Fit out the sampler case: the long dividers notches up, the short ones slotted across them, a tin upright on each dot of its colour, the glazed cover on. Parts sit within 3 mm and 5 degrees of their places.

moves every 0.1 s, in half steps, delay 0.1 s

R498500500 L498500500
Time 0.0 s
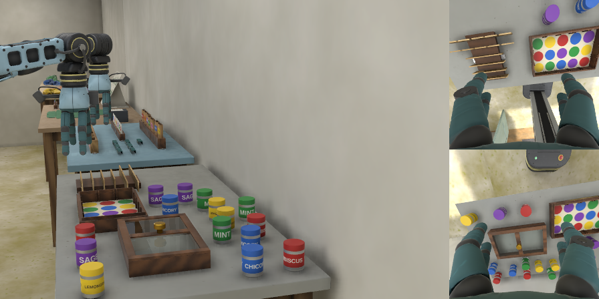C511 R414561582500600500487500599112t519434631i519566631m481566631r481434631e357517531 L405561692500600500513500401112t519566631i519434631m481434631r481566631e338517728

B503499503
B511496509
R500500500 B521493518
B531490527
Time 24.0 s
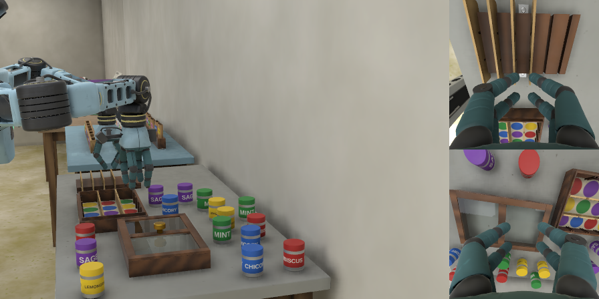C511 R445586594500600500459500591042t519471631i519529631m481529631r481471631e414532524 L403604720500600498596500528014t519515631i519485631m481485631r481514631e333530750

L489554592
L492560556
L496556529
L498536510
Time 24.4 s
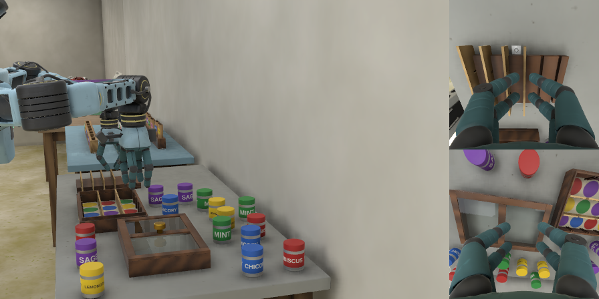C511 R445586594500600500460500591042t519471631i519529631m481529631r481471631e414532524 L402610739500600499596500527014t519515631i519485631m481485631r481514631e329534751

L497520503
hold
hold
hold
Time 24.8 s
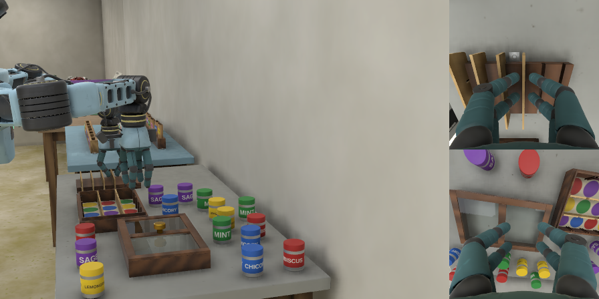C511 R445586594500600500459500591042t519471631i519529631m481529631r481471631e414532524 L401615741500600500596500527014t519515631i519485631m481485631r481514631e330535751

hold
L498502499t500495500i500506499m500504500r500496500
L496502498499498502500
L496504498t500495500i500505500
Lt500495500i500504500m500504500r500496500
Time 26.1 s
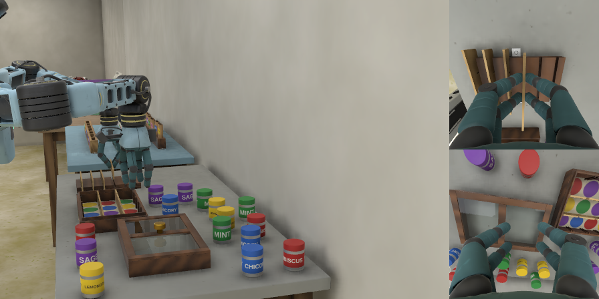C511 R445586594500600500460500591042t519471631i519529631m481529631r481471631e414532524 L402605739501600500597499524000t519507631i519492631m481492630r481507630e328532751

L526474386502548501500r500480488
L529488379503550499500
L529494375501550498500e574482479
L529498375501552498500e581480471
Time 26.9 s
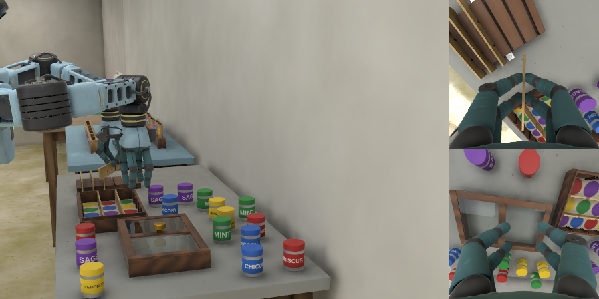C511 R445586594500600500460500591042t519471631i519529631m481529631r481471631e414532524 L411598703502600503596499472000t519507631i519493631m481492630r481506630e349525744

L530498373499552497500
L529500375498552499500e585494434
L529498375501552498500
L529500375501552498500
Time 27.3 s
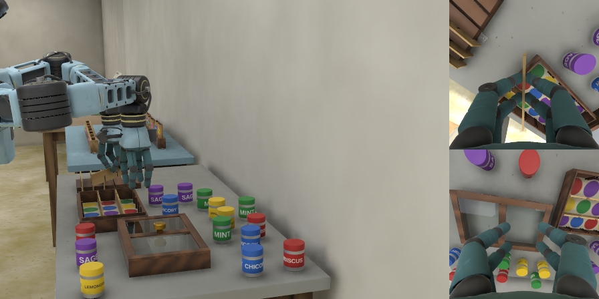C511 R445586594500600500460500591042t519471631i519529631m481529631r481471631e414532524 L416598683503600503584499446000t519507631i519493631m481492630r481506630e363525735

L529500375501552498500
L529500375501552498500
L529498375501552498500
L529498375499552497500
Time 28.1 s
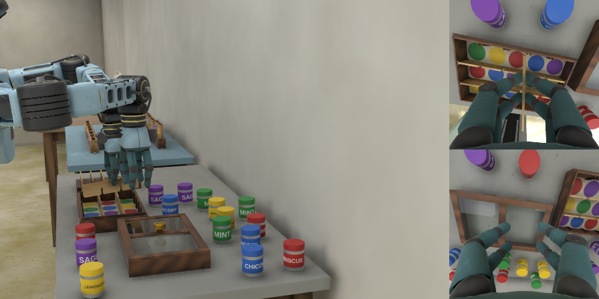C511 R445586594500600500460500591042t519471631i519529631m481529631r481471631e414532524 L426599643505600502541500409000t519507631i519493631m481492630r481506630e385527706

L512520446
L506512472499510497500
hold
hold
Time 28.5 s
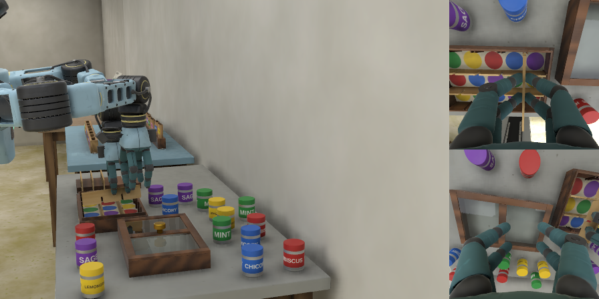C511 R445586594500600500460500591042t519471631i519529631m481529631r481471631e414532524 L428601632505600502528500404000t519507631i519493631m481492630r481506630e388530696

hold
L497500501
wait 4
L497500503
hold
hold
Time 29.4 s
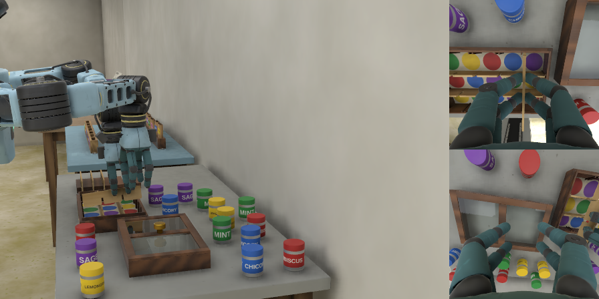C511 R445586594500600500460500591042t519471631i519529631m481529631r481471631e414532524 L428602632506600501527500404000t519507631i519493631m481492630r481506630e388530696

hold
L497508503502498501500
L494516504504498500500
L495520502504498500500
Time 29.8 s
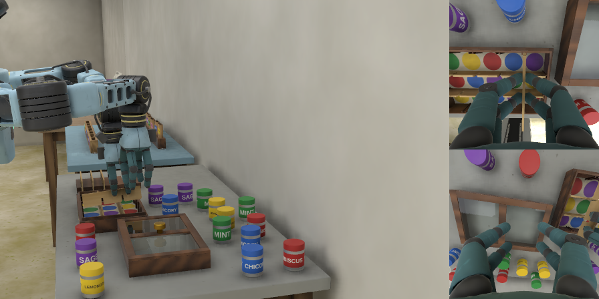C511 R445586594500600500460500591042t519471631i519529631m481529631r481471631e414532524 L428602632506600502527500404000t519507631i519493631m481492630r481506630e388531696

L495518502t500484492i500525485r500481490
L494514499502498501500
L493512501
L496512500498500505500
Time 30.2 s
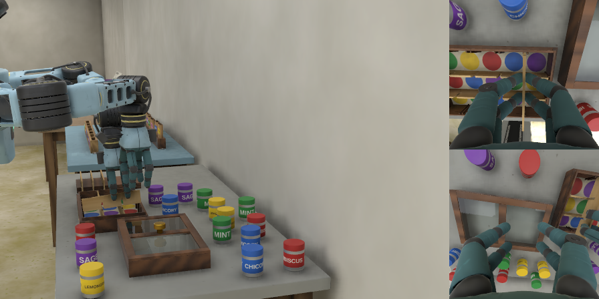C511 R445586594500600500460500591042t519471631i519529631m481529631r481471631e414532524 L428605632506600504528502404000t519507631i519493631m481492630r481507630e388532695

L499514502497500507500
L501520503498500510500
L501528503498500508500
L501536503
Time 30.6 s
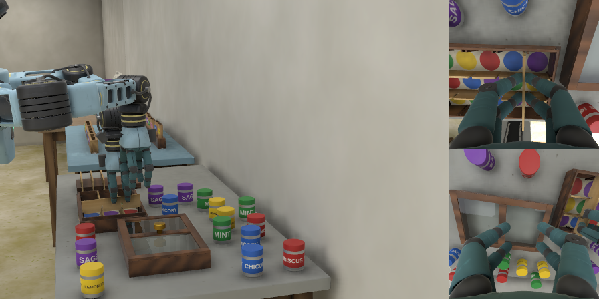C511 R445586594500600500460500591042t519471631i519529631m481529631r481471631e414532524 L428608632502600503528502404000t519507631i519493631m481492630r481507630e388534695

L501542503
L499542502
L497538501500500500500
L497528501
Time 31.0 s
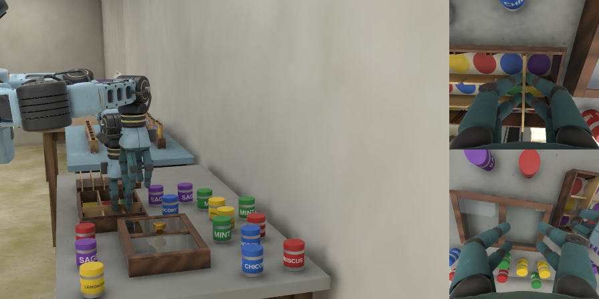C511 R445586594500600500460500591042t519471631i519529631m481529631r481471631e414532524 L428613632500600502528502404000t519507631i519493631m481492630r481507630e389537693

Lm500520489r500482490
hold
hold
L498506504
L498508504
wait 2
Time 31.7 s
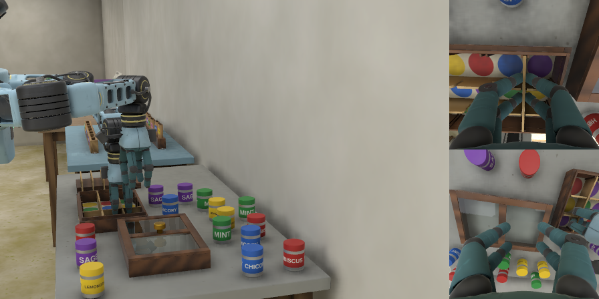C511 R445586594500600500460500591042t519471631i519529631m481529631r481471631e414532524 L428616632500600502528502404000t519507631i519493631m481492630r481507630e389539693

L498506504t500492496i500513493m500510495r500490495
Lt500499500i500499500m500499500r500500501
L499504502t500502500i500498500m500498500r500502500
L497498503t500504500i500496500m500496500r500504500
L497468503500496500500t500506500i500494500m500494500r500506500
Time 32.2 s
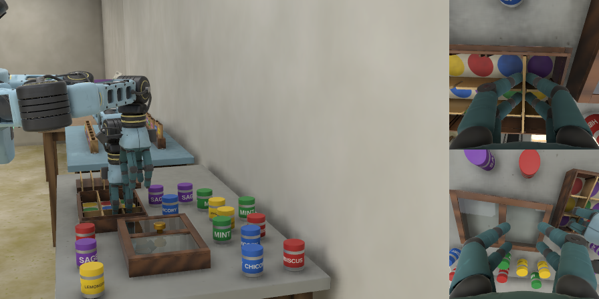C511 R445586594500600500460500591042t519471631i519529631m481529631r481471631e414532524 L428617632500600502528502404002t519509631i519491631m481490630r481509631e389539693

L494438508500492500500t500506500r500506500
L486426535500478500500t500504500r500504500
L475432568498466499500t500501500m500499501r500502500
L466452599500454500500e469456596
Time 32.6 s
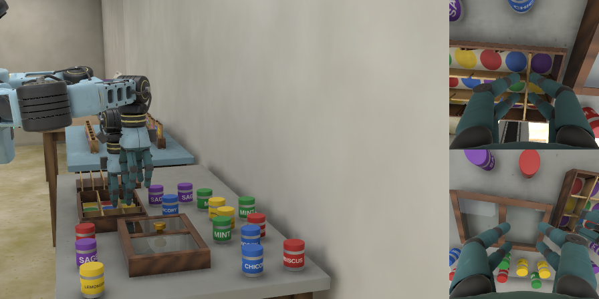C511 R445586593500600500460500591042t519471631i519529631m481529631r481471631e414532524 L427608635500600502535502406014t519515631i519486631m481485630r481515631e388535695

L459472618500450500500e457462608
L455488627500446500500e447470610
L453496630500446500500e438478610
L453498632500446500500e429482608
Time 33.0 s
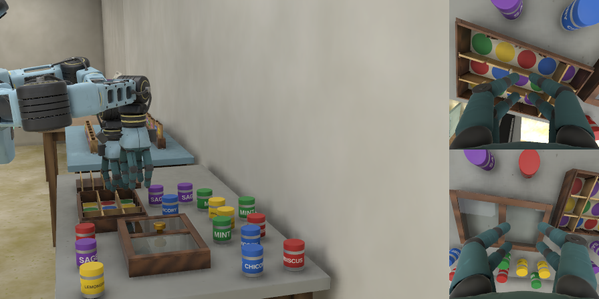C511 R445586594500600500459500591042t519471631i519529631m481529631r481471631e414532524 L422604650500600502555501417013t519515631i519485631m481485631r481515631e382529712

L453500632499446502500e423486601
L451500631499446502500
L451500631499446502500
L451502631500446500500
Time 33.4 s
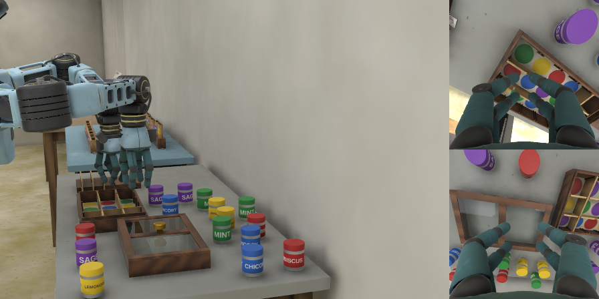C511 R445586594500600500459500591042t519471631i519529631m481529631r481471631e414532524 L416604671500600501577500436013t519515631i519485631m481485631r481515631e371526729

L453500630502446501500
L453502630502446501500
L453500630502446501500
L453502632500446500500
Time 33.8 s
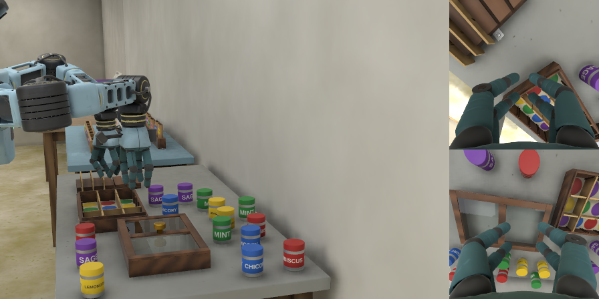C511 R445586594500600500459500591042t519471631i519529631m481529631r481471631e414532524 L408604694500600501594500465013t519515631i519485631m481485631r481515631e355526741

L453500632500446500500e391510540
L453502632499446502500e393510532
L453502632500446500500
L453506630500446500500
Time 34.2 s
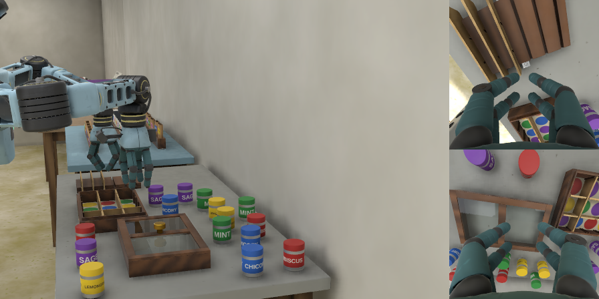C511 R445586594500600500459500591042t519471631i519529631m481529631r481471631e414532524 L402604712500600500599500490013t519515631i519485631m481485631r481515631e337528749

L455512627502448501500
L462534608502456501500
L469554583502464501500
L479562552
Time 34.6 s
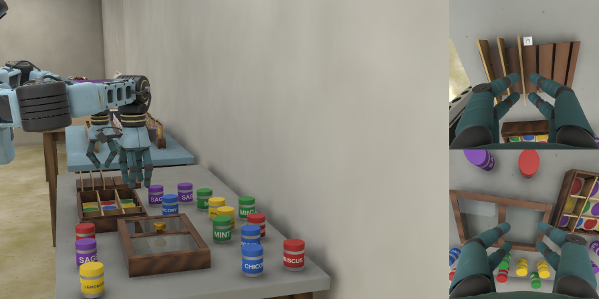C511 R445586594500600500460500591042t519471631i519529631m481529631r481471631e414532524 L395606734501600499598500520013t519515631i519485631m481485631r481515631e323532751

L488556527502488501500
L493538510
hold
hold
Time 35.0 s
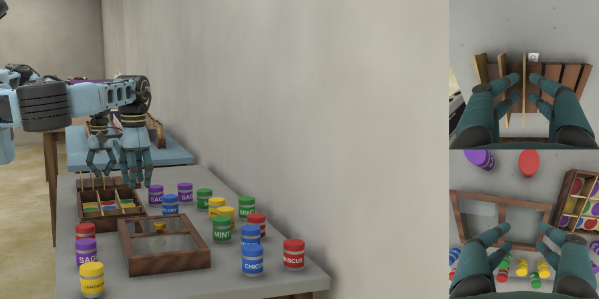C511 R445586594500600500460500591042t519471631i519529631m481529631r481471631e414532524 L393615739500600500596500527013t519515631i519485631m481485631r481515631e321535751

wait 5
L501498498
hold
hold
L499500497
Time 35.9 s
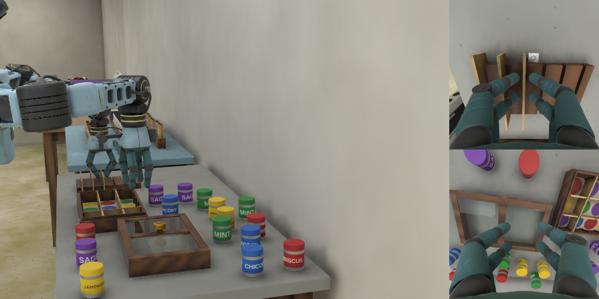C511 R445586594500600500459500591042t519471631i519529631m481529631r481471631e414532524 L393615739500600500596500527013t519515631i519485631m481485631r481515631e322535751

hold
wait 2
L498500499t500495500i500504500m500506500r500496500
L496502500
Lt500495500i500504500m500506500r500496500
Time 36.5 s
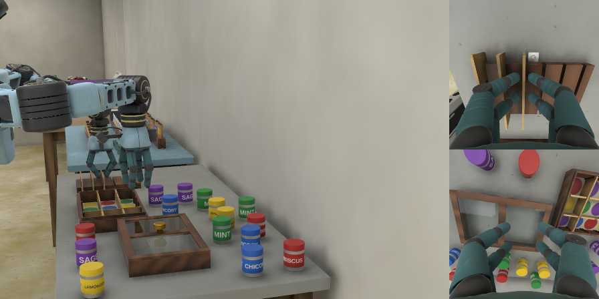C511 R445586594500600500460500591042t519471631i519529631m481529631r481471631e414532524 L393615738500600500596500527009t519512631i519487631m481487631r481513631e322535751

L496502498t500495500i500504500m500506500r500496500
Lt500495500i500504500m500506500r500496500
L498496499t500500499i500504500m500501499r500496500
L498472499t500498499i500501500m500503499r500499500
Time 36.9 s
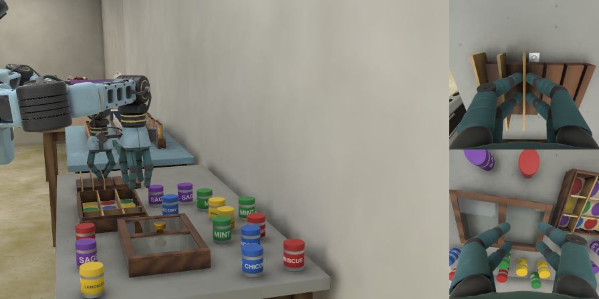C511 R445586594500600500460500591042t519471631i519529631m481529631r481471631e414532524 L393616738500600500596500527001t519508632i519491631m481492632r481509631e322535751

L499444497500502500500t500492496i500508496m500512494r500492496
L502416486500510500500t500486494i500517491m500521489r500483491e487478499
L507406470501518498500t500483492i500523487m500526485r500477487e499472497
L517422444501530498500t500485492
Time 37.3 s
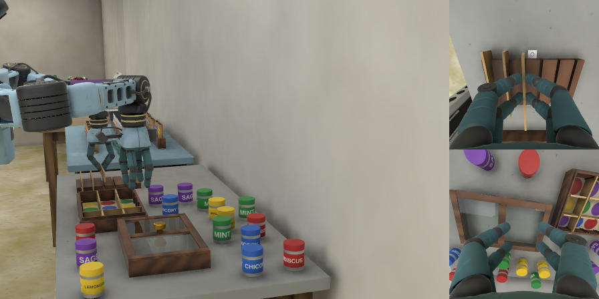C511 R445586594500600500460500591042t519471631i519529631m481529631r481471631e414532524 L393607737500600500597500525000t519506630i519492631m481493631r481508631e320534751

L526448419501540498500m500524486
L531474404500548500500t500486493i500523487
L534488397502552501500
L533496394503552499500
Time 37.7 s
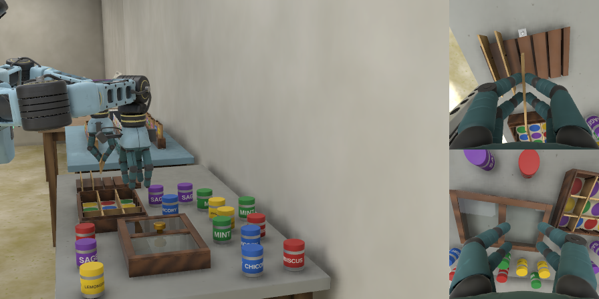C511 R445586594500600500460500591042t519471631i519529631m481529631r481471631e414532524 L396599727501600501600499507000t519506630i519492631m481494631r481508630e325530751

L534498392501552498500e581478482
L532498392501552498500e583478477
L532498392501552498500e586480471
L532500392501550498500e589482464
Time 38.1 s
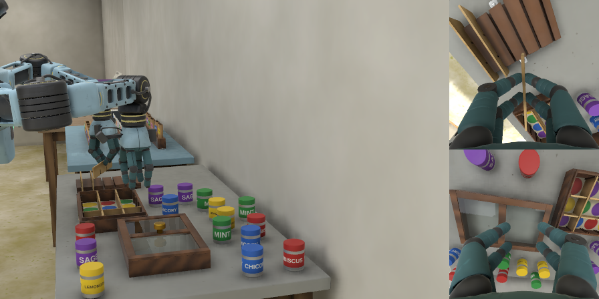C511 R445586594500600500460500591042t519471631i519529631m481529631r481471631e414532524 L403598708502600502597499475000t519506630i519492631m481494631r481508630e338526748

L534500392501550498500
L534500392501552498500
L534498392501552498500
L532500392501552498500
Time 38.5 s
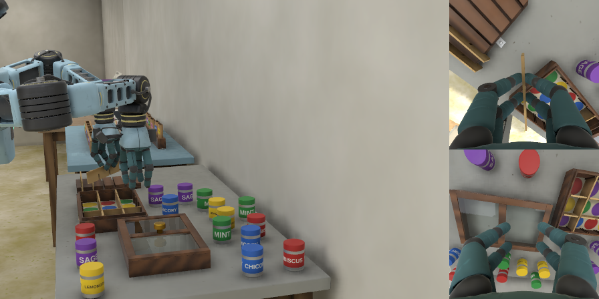C511 R445586594500600500460500591042t519471631i519529631m481529631r481471631e414532524 L408598694502600503588499452000t519506630i519492631m481494631r481508630e352524742

L532500392499552497500
L534500392499552497500
L534498392501552498500
L534498392501550498500e570500424
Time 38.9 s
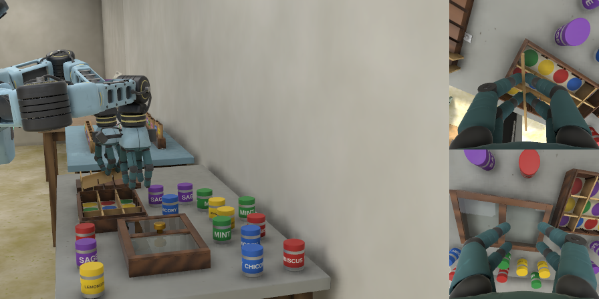C511 R445586594500600500460500591042t519471631i519529631m481529631r481471631e414532524 L414598674504600503568499427000t519506630i519492631m481494631r481508630e366524733

L534500392501550498500e565500420
L534502392501550498500
L532506396501550498500
L529514408499544497500
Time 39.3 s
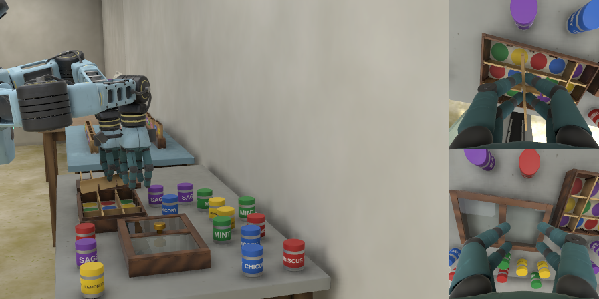C511 R445586594500600500460500591042t519471631i519529631m481529631r481471631e414532524 L420598657505600503545500411000t519506630i519492631m481494631r481508630e377524720

L524522423499534497500
L514520449499522497500
hold
L502506492
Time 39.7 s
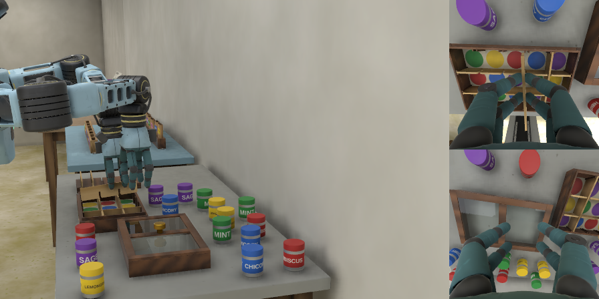C511 R445586594500600500460500591042t519471631i519529631m481529631r481471631e414532524 L424601646505600502529500404000t519506630i519492631m481494631r481508630e383527709

hold
hold
hold
Lt500487494i500524486m500523487r500477487
hold
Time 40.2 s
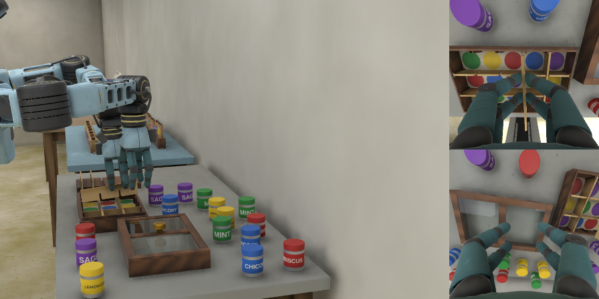C511 R445586594500600500460500591042t519471631i519529631m481529631r481471631e414532524 L424602645506600502527500404000t519506630i519492631m481494631r481508630e384527708

hold
L497498503
hold
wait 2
L499510502502504501500
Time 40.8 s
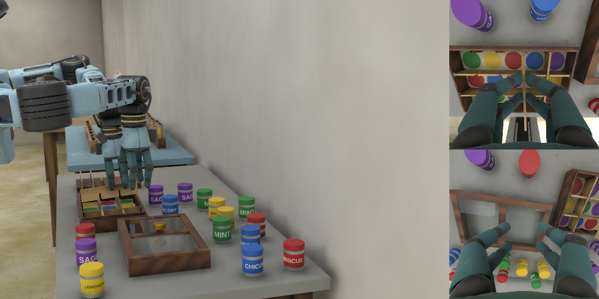C511 R445586594500600500460500591042t519471631i519529631m481529631r481471631e414532524 L424602645506600502527500404000t519506631i519492631m481494631r481508630e384527708

L499520502504508502500
L499524502
L497522501
L497516501
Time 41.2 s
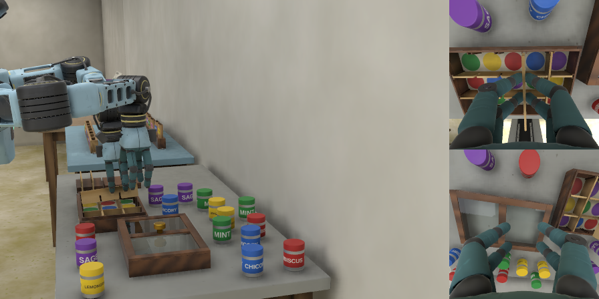C511 R445586594500600500460500591042t519471631i519529631m481529631r481471631e414532524 L424604645505600503524501403000t519506631i519492631m481494631r481508630e384528707

L496512500499500502500
L496510500498500505500
L497514501497500507500
L501520503498500510500
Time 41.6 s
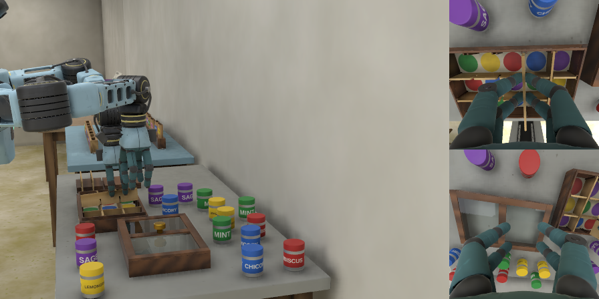C511 R445586594500600500459500591042t519471631i519529631m481529631r481471631e414532524 L424606645505600503524502403000t519506631i519492631m481494631r481508630e385530707

L501528503498500508500
L501536503
L499542502
L497544501499500502500
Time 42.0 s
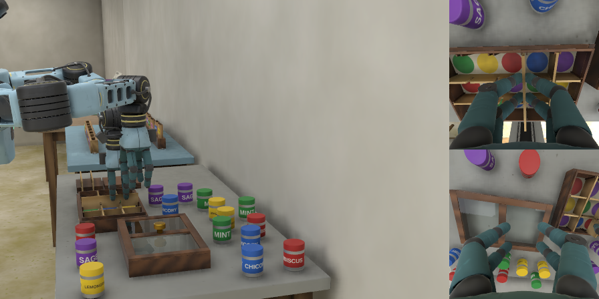C511 R445586594500600500460500591042t519471631i519529631m481529631r481471631e414532524 L425609645500600502524502403000t519507631i519492631m481494631r481508630e385533706

L497542501
L497530501
hold
hold
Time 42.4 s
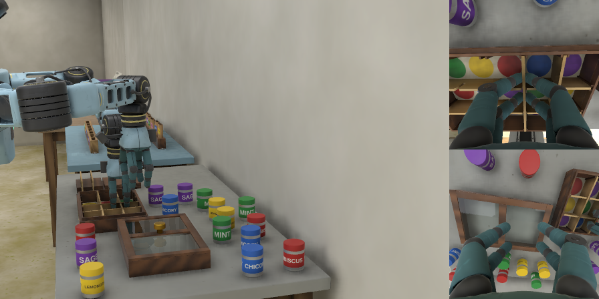C511 R445586594500600500460500591042t519471631i519529631m481529631r481471631e414532524 L425616645498600501524501403000t519506631i519492630m481494631r481508630e386536705

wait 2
Lt500490495i500518490m500518491r500482490
Lt500497498i500506497m500506497r500494497
L499508502t500501500i500499500m500499500r500501500
L497502501t500503500i500497500m500497500r500503500
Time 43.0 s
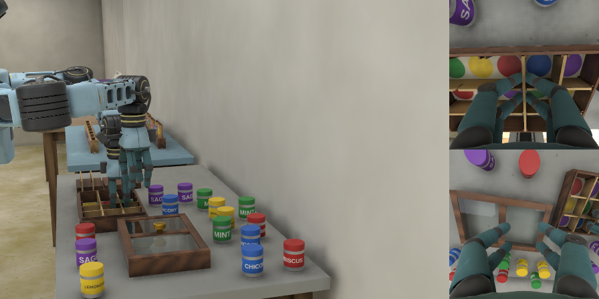C511 R445586594500600500459500591042t519471631i519529631m481529631r481471631e414532524 L425616645499600501524501403000t519507630i519492630m481493631r481509630e386536705

L497474501500498500500t500505500i500495500m500495500r500505500
L495444506501494498500t500507500i500493500m500492499r500507500
L487428525501482498500i500496500m500494499r500504500
L476430548500468500500m500497500
